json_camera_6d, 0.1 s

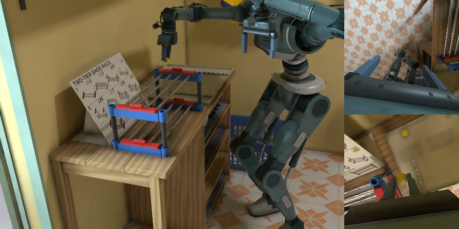R -31 -277 1942, -10 86 50, 49 -39 78, 28. L 321 -232 1494, 6 90 42, -72 -26 65, 110. Base. Camera 784, -5 -91 -42
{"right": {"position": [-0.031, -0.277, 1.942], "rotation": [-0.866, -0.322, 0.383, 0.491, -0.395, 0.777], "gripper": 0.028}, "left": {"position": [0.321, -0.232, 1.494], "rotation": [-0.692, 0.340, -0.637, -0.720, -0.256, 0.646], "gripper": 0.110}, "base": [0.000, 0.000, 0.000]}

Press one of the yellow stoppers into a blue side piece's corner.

{"right": {"position": [-0.053, -0.274, 1.910], "rotation": [-0.914, -0.279, 0.295, 0.390, -0.400, 0.829], "gripper": 0.020}, "left": {"position": [0.321, -0.232, 1.494], "rotation": [-0.692, 0.341, -0.636, -0.720, -0.256, 0.645], "gripper": 0.110}, "base": [0.000, 0.000, 0.000]}
